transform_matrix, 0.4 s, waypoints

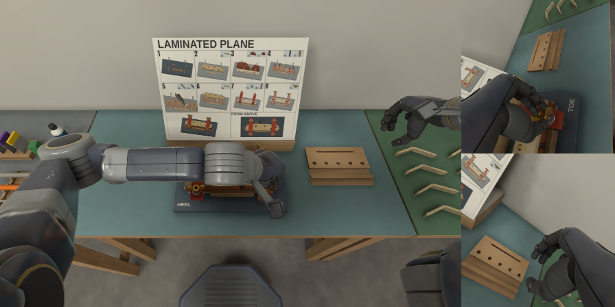R 429 -383 243, 0 0 -100, 100 0 0, 29, tips 14 25 124, 24 69 125, 6 69 125, -10 41 66, -21 40 59. L 344 -91 138, 0 0 -100, -61 79 0, 8, tips 14 -33 124, 24 -58 126, 5 -55 125, -10 -43 56, -22 -42 51. Base. Head 0 57. Camera 103 -2 666, 54 0 -84, 0 -100 0
right matrix: 0.003 1.000 0.001 0.429 1.000 -0.003 0.003 -0.383 0.003 0.001 -1.000 0.243; gripper: 0.029; thumb: 0.014 0.025 0.124; index: 0.024 0.069 0.125; middle: 0.006 0.069 0.125; ring: -0.010 0.041 0.066; little: -0.021 0.040 0.059
left matrix: -0.791 -0.612 -0.001 0.344 -0.612 0.791 0.000 -0.091 0.001 0.001 -1.000 0.138; gripper: 0.008; thumb: 0.014 -0.033 0.124; index: 0.024 -0.058 0.126; middle: 0.005 -0.055 0.125; ring: -0.010 -0.043 0.056; little: -0.022 -0.042 0.051
base: 0.000 0.000 0.000
head: 0.002 0.999

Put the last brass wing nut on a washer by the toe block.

right gripper: 0.030; thumb: 0.014 0.024 0.124
left matrix: -0.791 -0.612 -0.001 0.346 -0.612 0.791 0.000 -0.091 0.000 0.001 -1.000 0.128; gripper: 0.000; thumb: 0.016 -0.050 0.118; index: 0.022 -0.046 0.122; middle: 0.005 -0.050 0.122; ring: -0.010 -0.044 0.055
